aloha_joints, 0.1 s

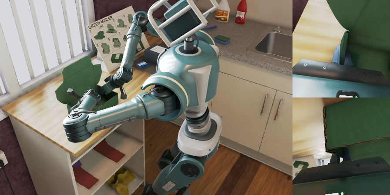R joints 105 10 -124 113 -130 78 -52, 473 -46 940, 68 -14 -72, 21 98 1, 9. L joints 85 49 -106 116 -145 56 -104, 520 159 926, 66 -14 -74, -21 -98 0, 9. Torso joints 417. Base. Camera -248 1047 1832, 33 -74 -59, -92 -40 -1
[1.480, 0.853, -1.849, 2.027, -2.526, 0.984, -1.808, 0.09, 1.825, 0.169, -2.171, 1.976, -2.267, 1.354, -0.900, 0.09, 0.417, 0.000, 0.000, 0.000]

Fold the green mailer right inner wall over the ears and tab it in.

[1.449, 0.847, -1.856, 2.008, -2.580, 0.965, -1.781, 0.08, 1.806, 0.164, -2.185, 1.953, -2.273, 1.340, -0.908, 0.06, 0.416, 0.000, 0.000, 0.000]
